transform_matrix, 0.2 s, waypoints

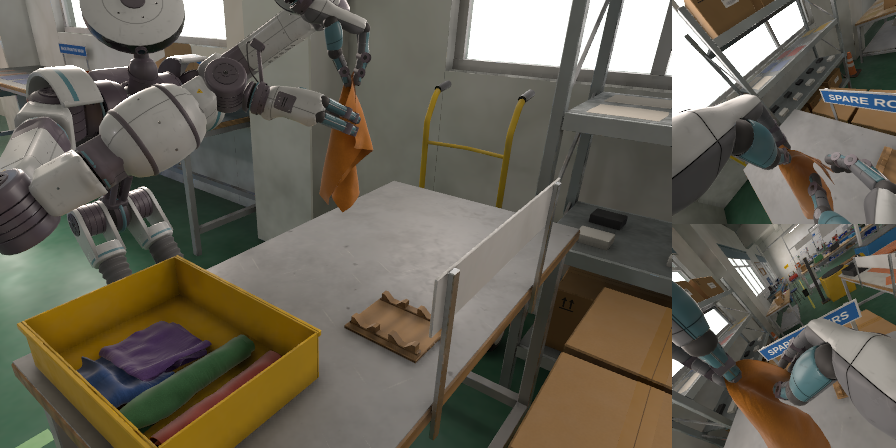R 762 82 1233, 24 88 -41, 96 -27 -1, 26, tips 22 35 153, 30 81 155, 6 81 154. L 740 132 1313, 11 9 -99, -52 -84 -14, 0, tips 19 -49 154, 26 -66 155, 8 -64 157. Base. Camera 1384 -729 1465, -56 71 -42, 78 62 1
right matrix: 0.117 0.963 0.242 0.762 0.397 -0.268 0.878 0.082 0.911 -0.006 -0.413 1.233; gripper: 0.026; thumb: 0.022 0.035 0.153; index: 0.030 0.081 0.155; middle: 0.006 0.081 0.154
left matrix: 0.847 -0.521 0.110 0.740 -0.530 -0.843 0.094 0.132 0.043 -0.138 -0.990 1.313; gripper: 0.000; thumb: 0.019 -0.049 0.154; index: 0.026 -0.066 0.155; middle: 0.008 -0.064 0.157
base: 0.000 0.000 0.000

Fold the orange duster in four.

right matrix: 0.116 0.963 0.242 0.762 0.396 -0.268 0.878 0.081 0.911 -0.006 -0.413 1.233; index: 0.030 0.080 0.154; middle: 0.006 0.082 0.154
left matrix: 0.847 -0.520 0.110 0.740 -0.530 -0.843 0.094 0.132 0.044 -0.138 -0.990 1.313; thumb: 0.025 -0.083 0.140; index: 0.029 -0.045 0.146; middle: 0.007 -0.050 0.149
